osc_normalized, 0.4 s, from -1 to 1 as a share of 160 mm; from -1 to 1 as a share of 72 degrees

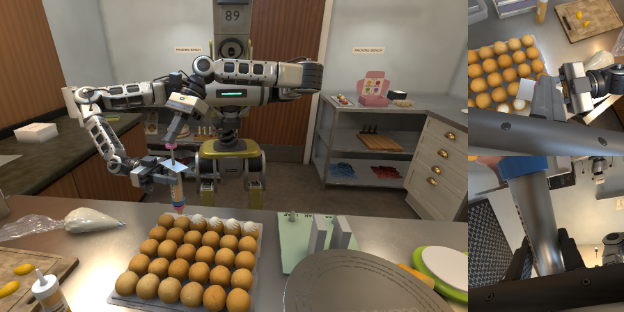R 433 -174 202, 42 91 0, -91 42 0, 33. L 429 -183 320, 45 -46 -77, -72 -70 0, 0. Base. Camera 1042 -57 560, -90 6 -44, 7 100 0

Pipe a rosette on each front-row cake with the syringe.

[0.005, -0.024, -0.025, 0.000, 0.000, 0.000, 1.00, 0.001, -0.020, -0.067, -0.005, 0.000, -0.007, 1.00, 0.000, 0.000, 0.000]
